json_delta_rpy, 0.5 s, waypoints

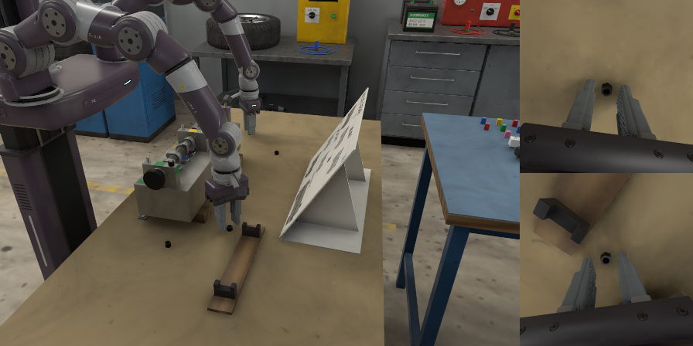R 533 -187 24, 0 0 -100, -66 -75 1, 30. L 434 387 23, 0 0 -100, -57 82 0, 30. Base. Camera 807 -970 627, -21 85 -49, 97 24 0

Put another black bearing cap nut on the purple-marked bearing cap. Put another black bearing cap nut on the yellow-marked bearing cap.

{"right": {"position": {"x": -0.7, "y": 0.0, "z": -9.5}, "rotation": {"roll": 0.1, "pitch": -0.3, "yaw": 0.0}}, "left": {"position": {"x": -0.8, "y": -0.2, "z": -8.1}, "rotation": {"roll": 0.1, "pitch": -0.1, "yaw": 0.0}}, "base": {"forward": -0.1, "left": 0.1, "turn_left": 0.0}}
